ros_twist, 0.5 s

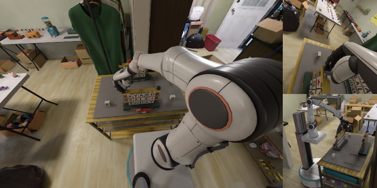R 478 235 254, -1 0 -100, 42 91 -1, 20, tips 21 46 176, 34 87 179, 9 87 178, -14 61 79, -31 59 72. Base. Head -6 53. Camera 15 149 798, 60 -7 -80, -11 -99 0

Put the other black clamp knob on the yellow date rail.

twist: {linear: {x: -0.006, y: -0.014, z: -0.005}, angular: {x: -0.22, y: -0.21, z: -0.82}}
gripper: {position: 0.004}
thumb: {thumb_x: 0.001, thumb_y: -0.002, thumb_z: 0.001}
index: {index_x: 0.000, index_y: -0.002, index_z: -0.001}
middle: {middle_x: 0.000, middle_y: 0.000, middle_z: 0.000}
ring: {ring_x: 0.000, ring_y: 0.000, ring_z: 0.000}
little: {little_x: 0.000, little_y: 0.000, little_z: 0.000}
cmd_vel: {linear: {x: 0.000, y: 0.001}, angular: {z: 0.002}}
head: {pan: 0.00, tilt: 0.00}
